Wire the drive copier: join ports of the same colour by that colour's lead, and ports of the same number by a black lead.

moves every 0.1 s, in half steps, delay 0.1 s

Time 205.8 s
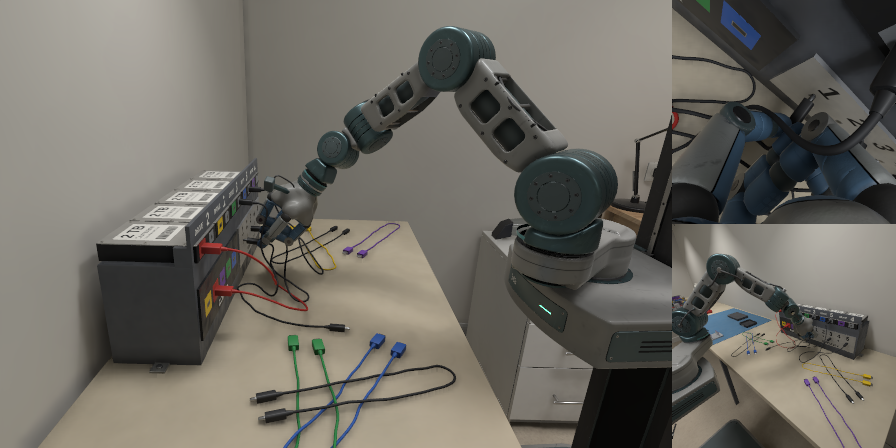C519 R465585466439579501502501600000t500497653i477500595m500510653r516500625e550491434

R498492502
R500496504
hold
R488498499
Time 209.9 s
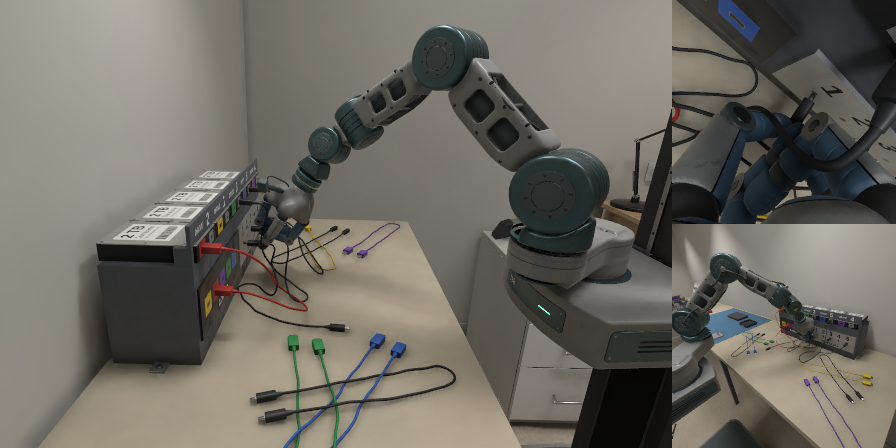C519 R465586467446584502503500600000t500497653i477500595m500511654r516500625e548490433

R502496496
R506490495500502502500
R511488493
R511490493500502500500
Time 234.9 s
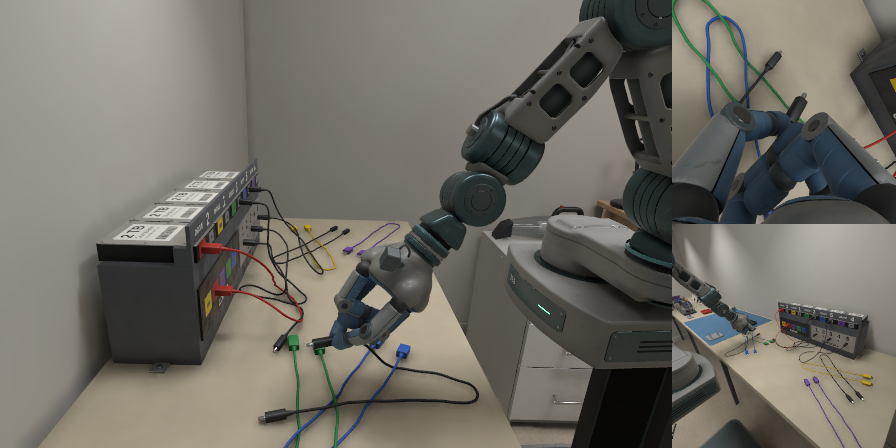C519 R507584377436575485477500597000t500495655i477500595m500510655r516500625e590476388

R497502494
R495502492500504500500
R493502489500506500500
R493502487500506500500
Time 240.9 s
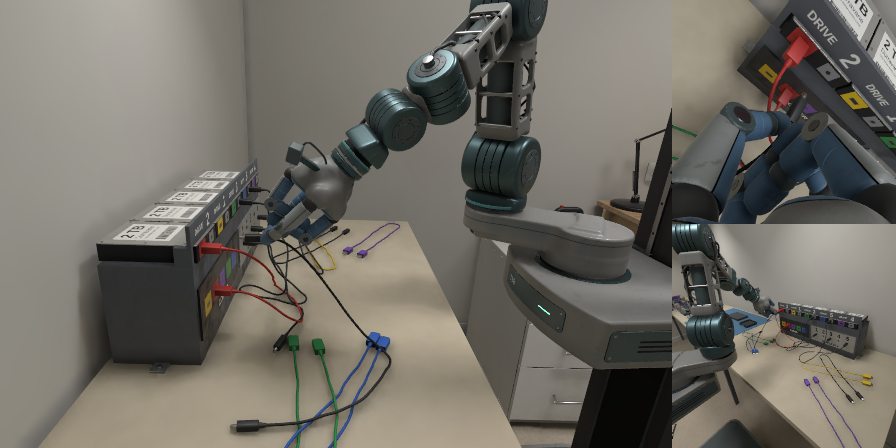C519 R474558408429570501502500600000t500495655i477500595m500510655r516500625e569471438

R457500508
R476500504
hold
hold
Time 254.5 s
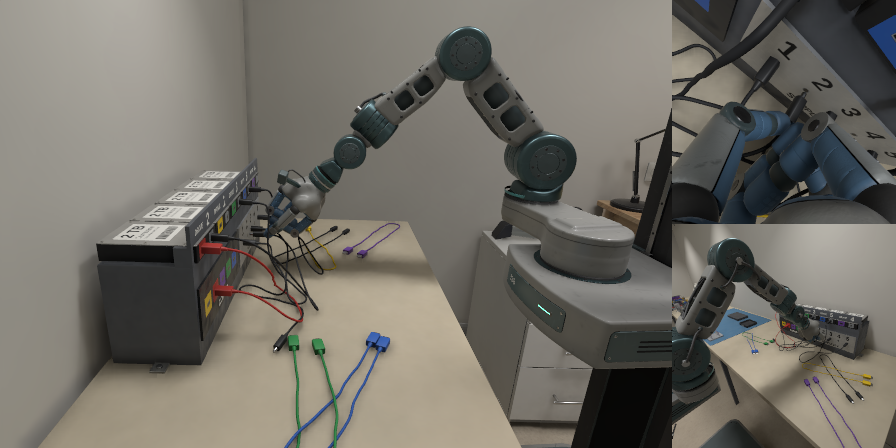C519 R466584479432573502503500600000t500495655i477500595m500509655r516500625e562487473

R498502502
hold
hold
hold
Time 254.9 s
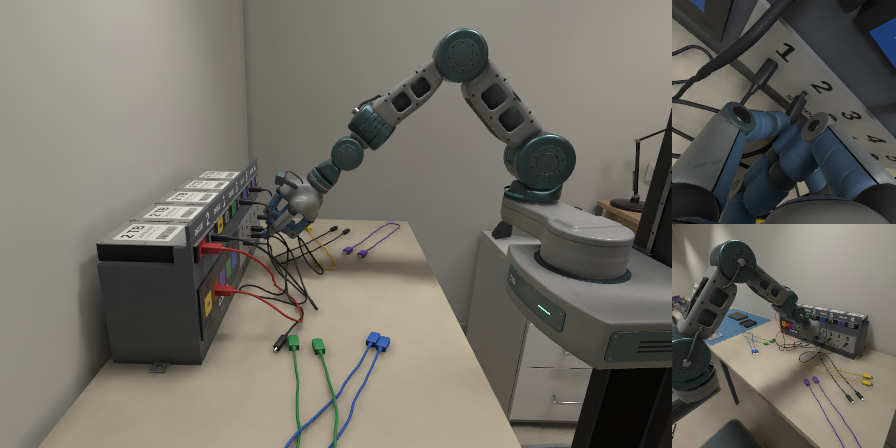C519 R465584479432573502503500600000t500495655i477500595m500509655r516500625e562487473

R498498500
R494498499
R490498497
R484500497
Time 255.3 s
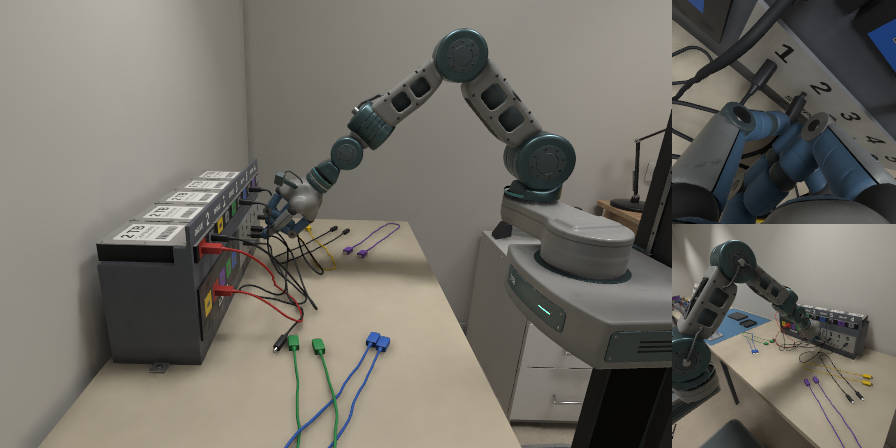C519 R465584479432574502503500600000t500495655i477500595m500509655r516500625e561487473

R478498496
R472498494
hold
R478500494
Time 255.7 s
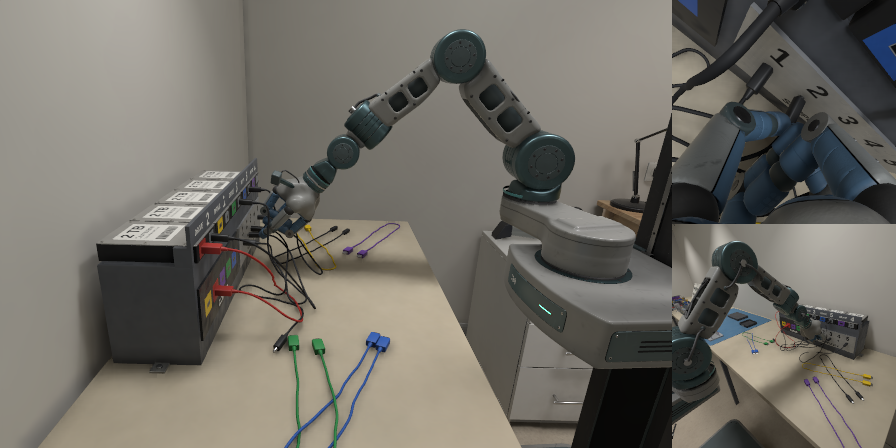C519 R463584479433574502504500600000t500495655i477500595m500509655r516500625e560488473

hold
R484498495
R486498495i500500501r502500498
R498498498m500489494
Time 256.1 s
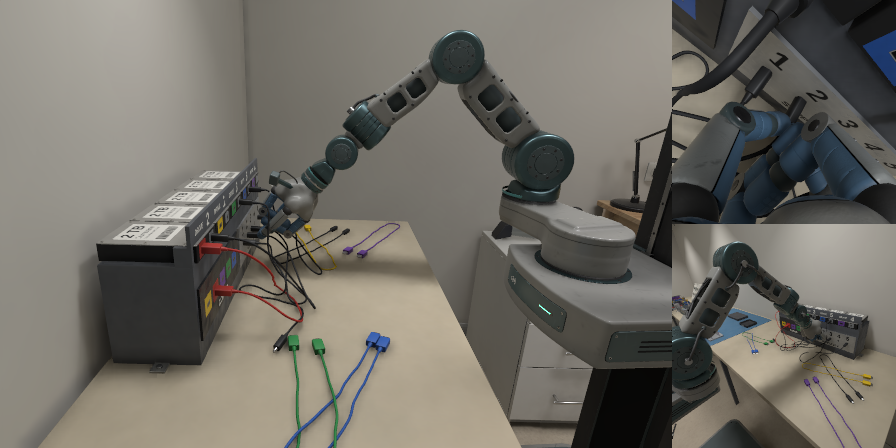C519 R462584479433574503504500600000t500495655i477500595m500509655r516500625e560488473

R508498499e516500503
R510498499r502500497
hold
R502502500
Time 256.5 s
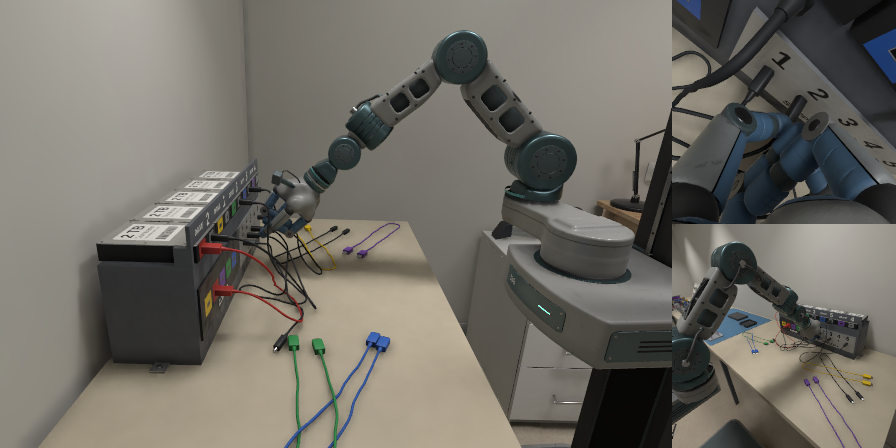C519 R464584478432573502503500600000t500497654i478500595m500511655r516500625e561488473

hold
Ri499500501
Rt500497501m500501501
hold
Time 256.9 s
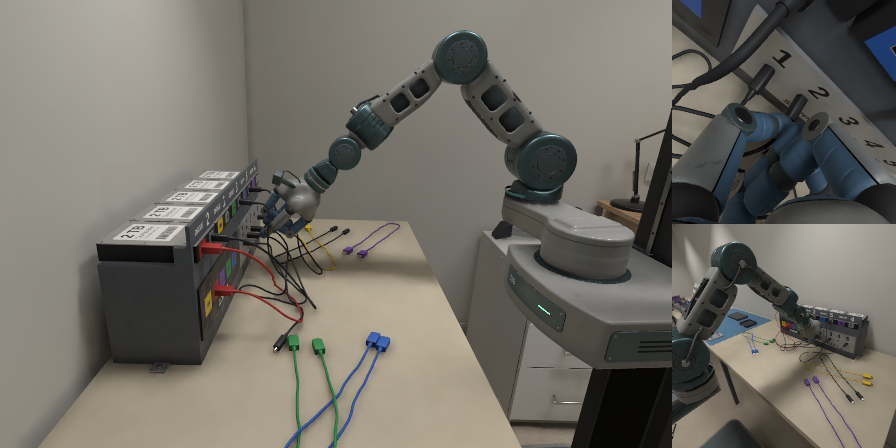C519 R464584479432573502503500600000t500496654i478500595m500511656r516500625e561488473

Rm500502501
Rt500497501m500502501
Rt500497501
Rt500497501
Rt500497501m500501501
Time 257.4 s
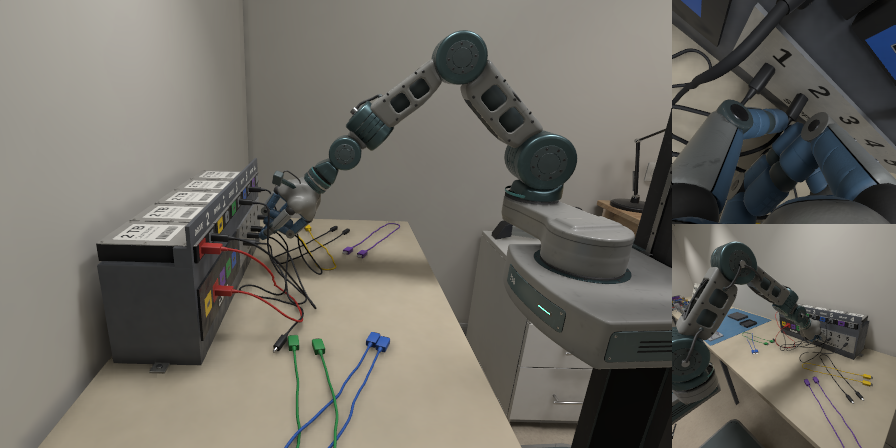C519 R464584479432573502503500600004t500490656i477500595m500513657r516500625e562488473

Rt500497501
Rt500497501
Rt500497501
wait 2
R532490501
R566480504
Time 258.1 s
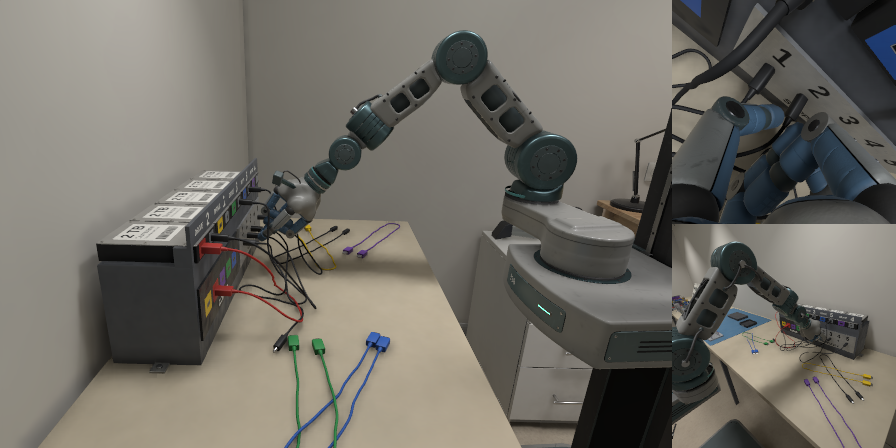C519 R464584479432573502503500600008t500487658i477500595m500514658r516500625e563487473

R594476504
R601482497
R595492472500494498500
R585498445501488494500
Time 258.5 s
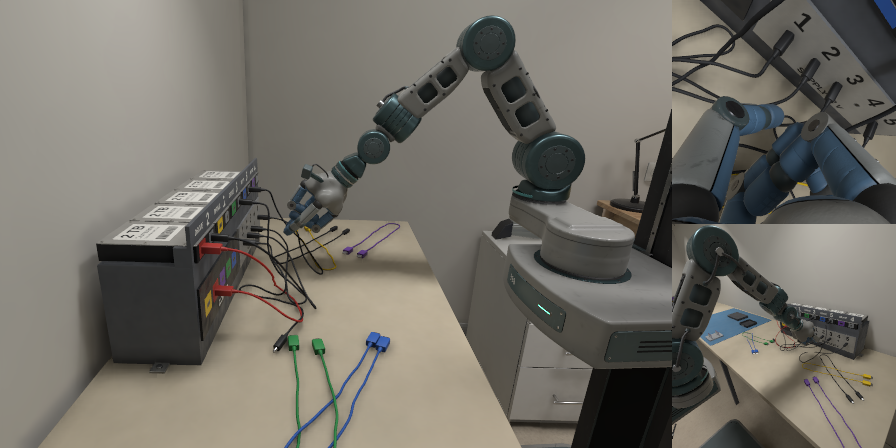C519 R484580478432573502503500600008t500487658i477500595m500514658r516500625e579479473

R569502422501486492500
R558504409501484492500
R555506404501482492500e531492471
R555506404501480490500
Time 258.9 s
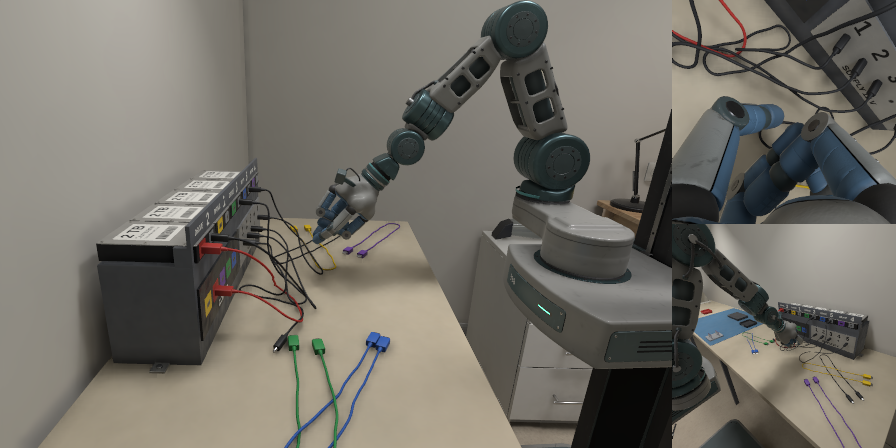C519 R498580461435576495492500600008t500487658i477500595m500514658r516500625e587475467

R555506404501480490500
R549508402501482492500
R541512401501482492500
R531512398501480490500
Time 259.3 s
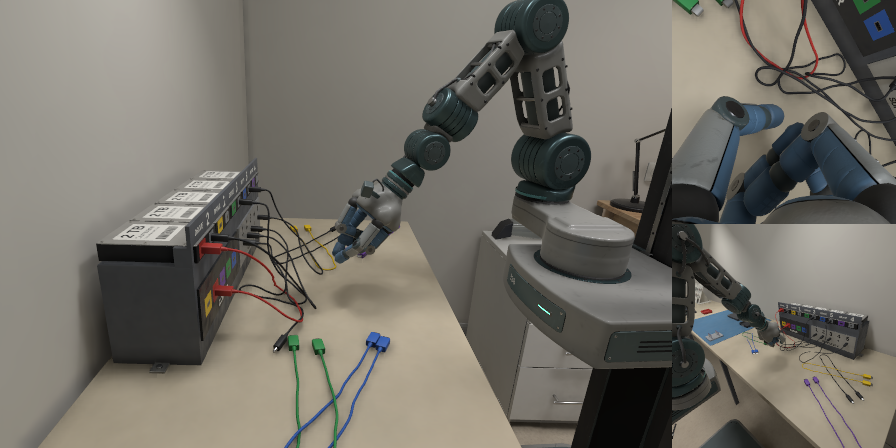C519 R509582440441580487479500598008t500487658i477500595m500514658r516500625e590473461

R513516395501480490500
R493520395503480492500
R473524399503480492500
R456526406503482492500
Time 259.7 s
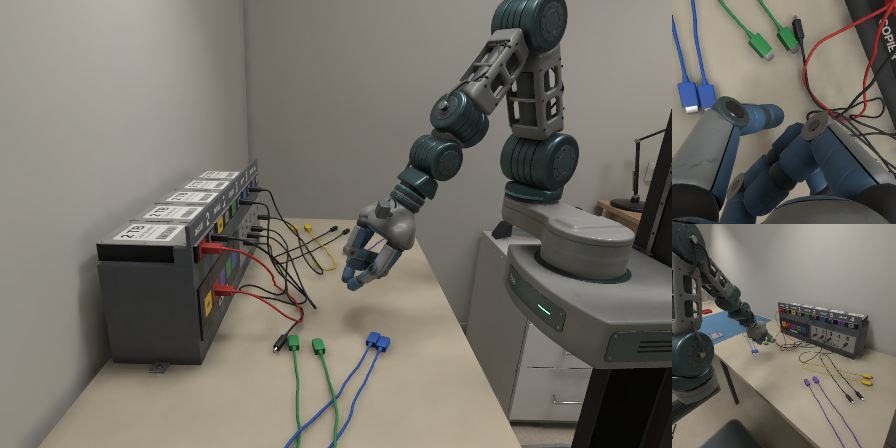C519 R511585418449584481464500593008t500487658i477500595m500514658r516500625e581475452

R441526419503484494500
R434526430502486496500
R442520449500490496500
R457514466500494498500e466524481
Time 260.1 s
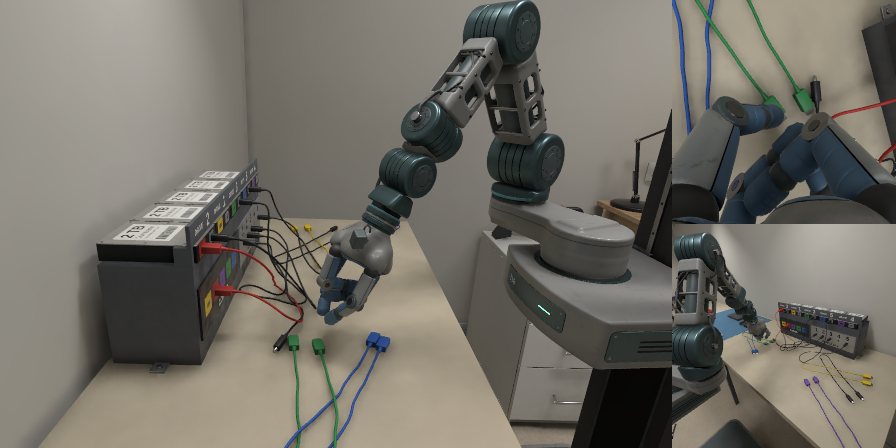C519 R498591401455586477454500589008t500486658i477500595m500514658r516500625e566481442

R477506484
R492502497
hold
hold
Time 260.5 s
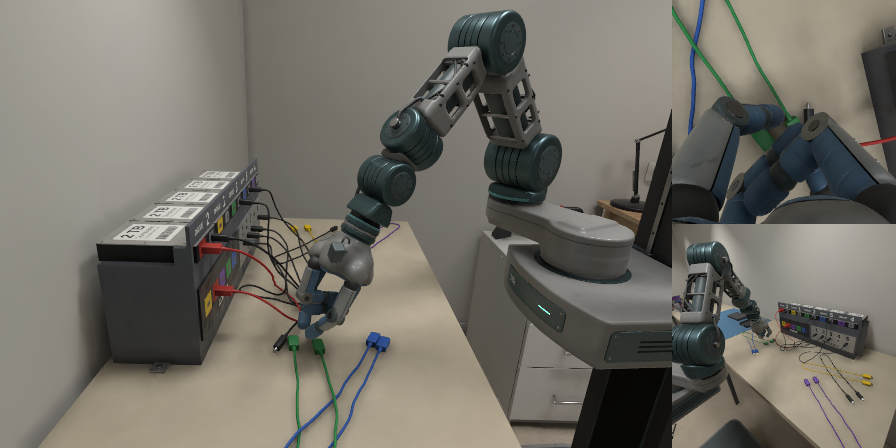C519 R494593398456587477453500588008t500486658i477500595m500514658r516500625e564483441

Rt500498500m500501500
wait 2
Rt500498500m500501500
Rm500501500
Rt500498500m500501500
Rt500498500m500501500
Rm500501500
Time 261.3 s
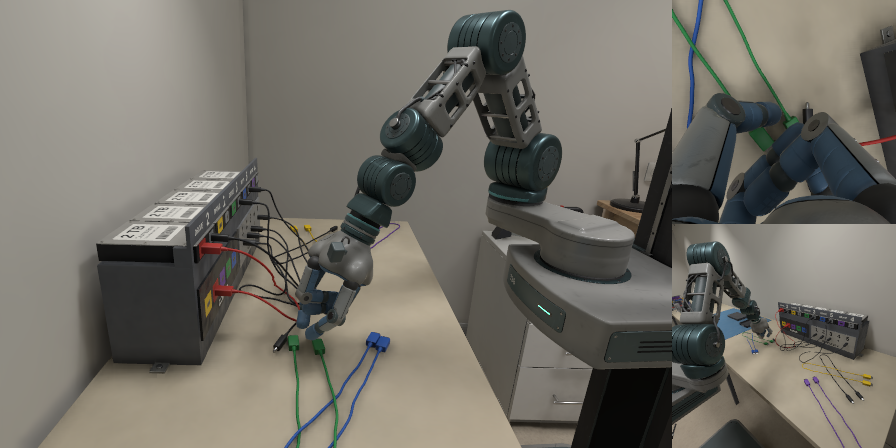C519 R494593398456587476453500588016t500481658i477500595m500516658r516500625e564483441

Rt500498500m500501500
Rm500501500
Rt500498500m500501500
Rt500498500m500501500
R498502498t500497500i499500503m500504500r504500496
R480512494500498500500m500504500
R460522493m500505500
R450528496500496500500i499500503
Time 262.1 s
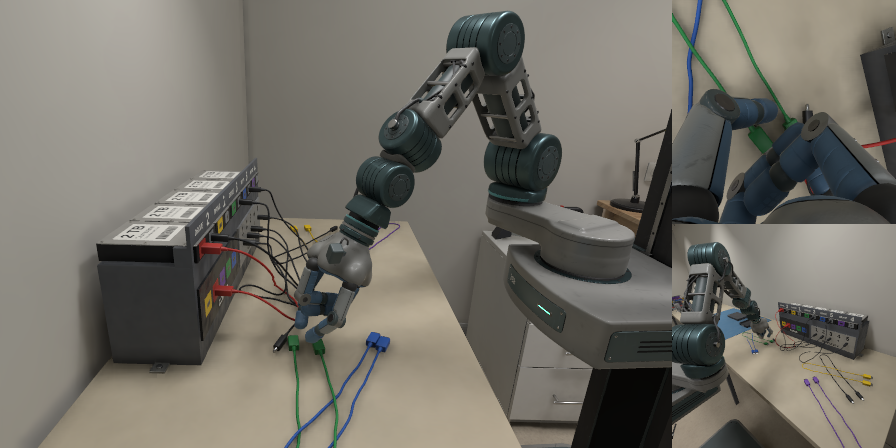C519 R491594397456587476452500588023t500478658i477500595m500520658r516500625e560486440

R452526502
R463522515
R476518524
R488518519
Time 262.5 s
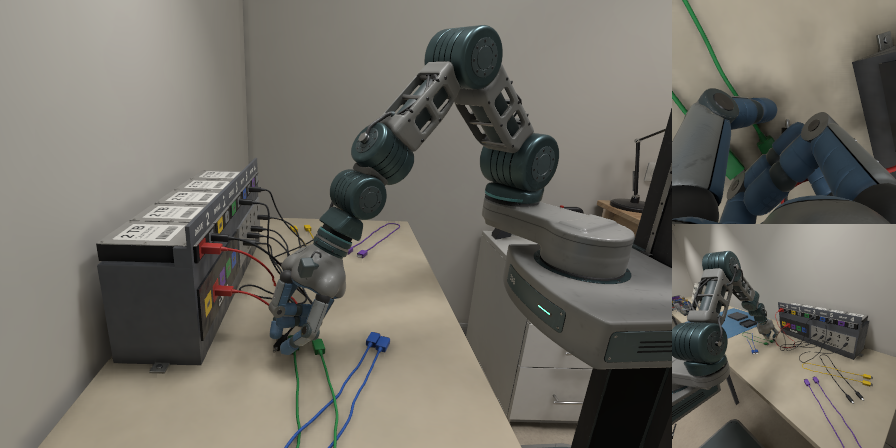C519 R482600399457587476451500587025t500478658i477500595m500522658r516500625e553490440

R497522512
R501516506
R505508510
R509504513
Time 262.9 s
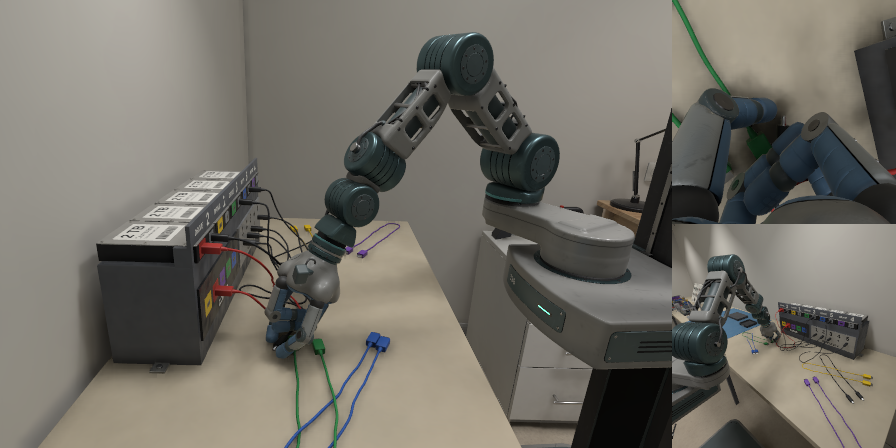C519 R481603401456586475451500587025t500478658i477500595m500522657r516500625e552492440

R507504511
R505504506
R504504504500500498500m500502501
Rt500501500
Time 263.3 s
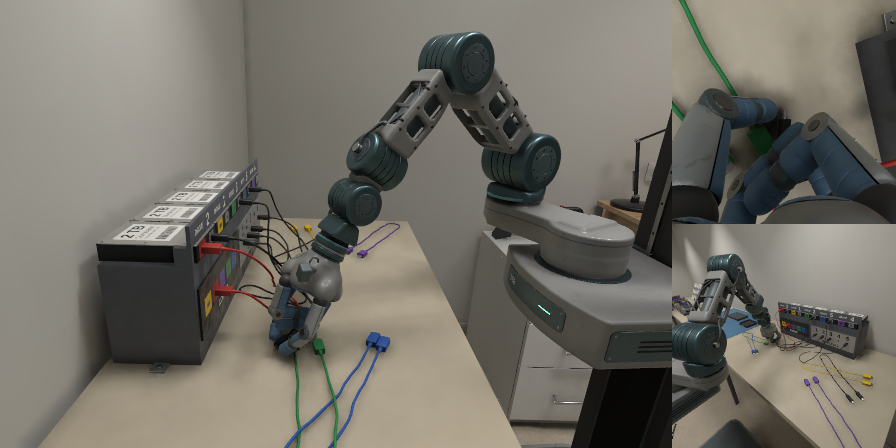C519 R483603403456586475451500587025t500478657i477500595m500522657r516500625e552492441

Rm500503501
R500504502500498500500
R497504506500490500500
R495504512500480498500
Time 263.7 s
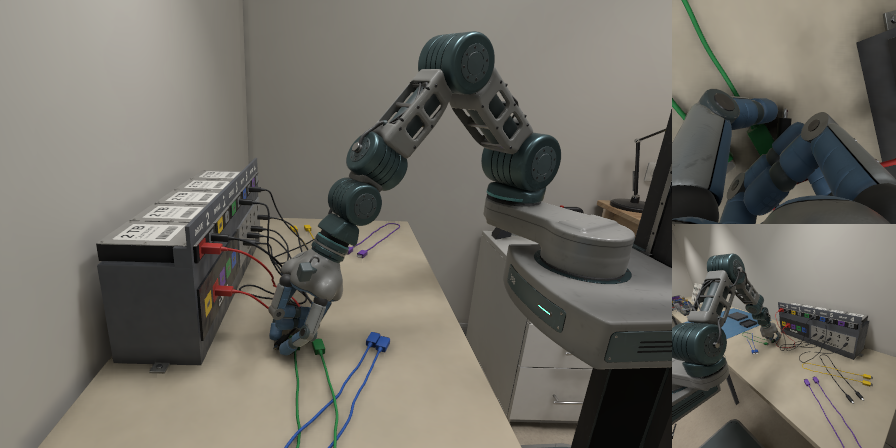C519 R483603403456586474449500586024t500479657i477500595m500522657r516500625e552492442

R495504512500478498500
R497504510500482500500t500499501m500501501
R501504506t500498500
Rt500497501m500502502
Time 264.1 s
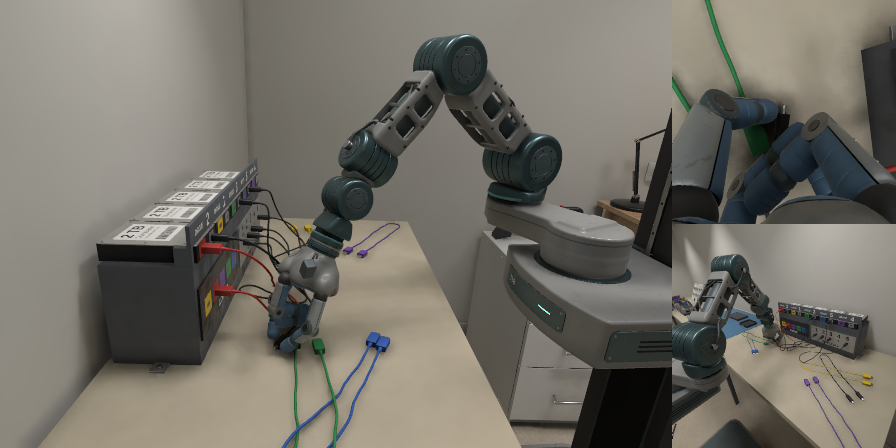C519 R482603405460586469438500579024t500478658i477500595m500522657r516500625e550492446

Rt500497500
Rm500504501
Rt500506501m500496500
Rt500510499m500490496
